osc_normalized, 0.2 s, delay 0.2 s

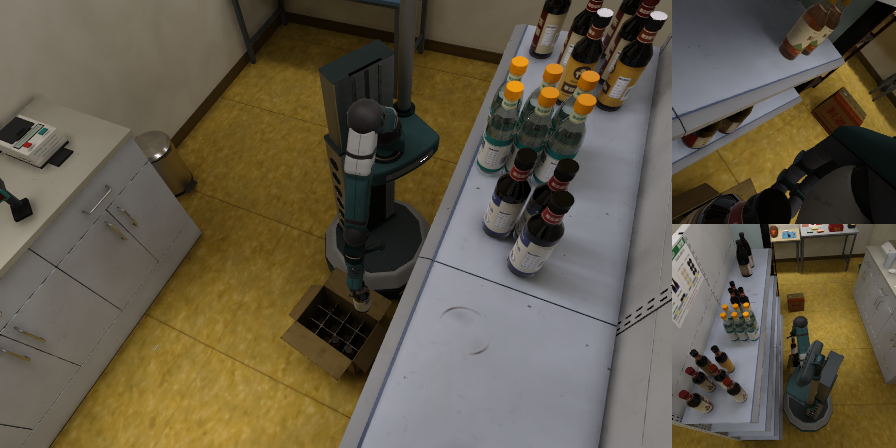R 375 -337 770, -18 12 -98, 70 -68 -21, 22, tips 13 27 124, 22 68 127, 4 61 124. Base. Camera 900 -599 2104, -49 21 -85, 53 84 -10

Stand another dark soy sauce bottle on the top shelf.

[-0.001, -0.001, 0.106, 0.000, 0.000, 0.000, 0.85, 0.000, 0.000, 0.000, 0.000, 0.000, 0.000, 0.000, 0.000, 0.000, 0.000, 0.000, 0.000]
